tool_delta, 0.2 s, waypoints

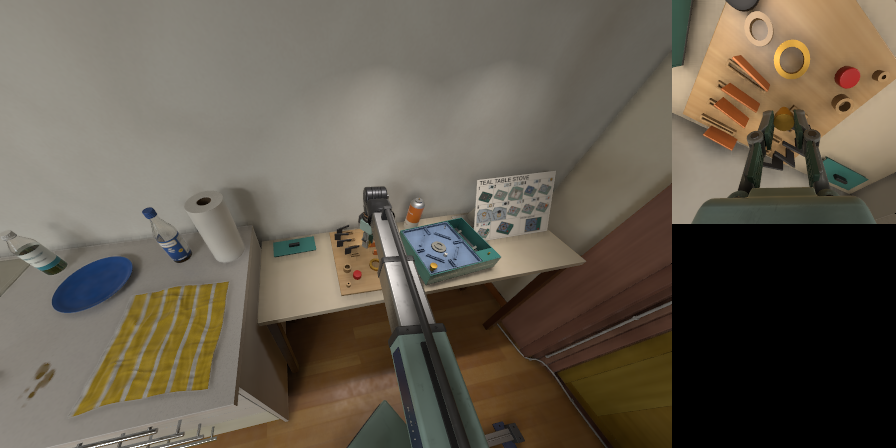R 130 687 599, 0 100 0, -65 0 -76, 25. Base. Camera 789, 0 70 72, 100 0 0

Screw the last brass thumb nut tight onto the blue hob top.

R556408481500500446475 B499500500
